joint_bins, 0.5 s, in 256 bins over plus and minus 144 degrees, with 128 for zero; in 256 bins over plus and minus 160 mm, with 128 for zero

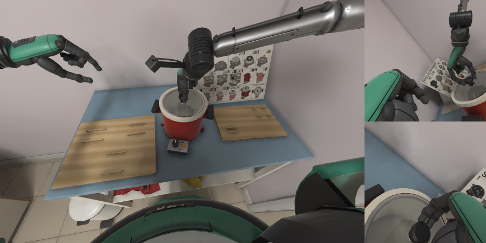R joints 124 39 -118 122 68 -66 88, 461 -78 210, -1 0 -100, 100 0 -1, 29, tips 15 24 124, 24 69 125, 7 68 125, -10 40 63, -21 39 57. L joints 31 45 2 108 107 -77 -39, 459 188 325, 21 -55 -81, -27 76 -59, 17, tips 15 -25 124, 15 -69 125, 7 -44 74, -10 -40 66, -22 -39 59. Torso joints 313. Base. Head -9 48. Camera 102 -13 513, 61 -10 -79, -16 -99 1

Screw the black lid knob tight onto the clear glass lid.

125 112 130 113 144 103 167 36 129 133 127 128 125 128 127 126 127 128 128 124 128 128 126 128 128 128 128 128 128 128 44 128 128 128 128 128 128 128 128 128 128 128 128 128 128 128 129 128 128 128 128 128
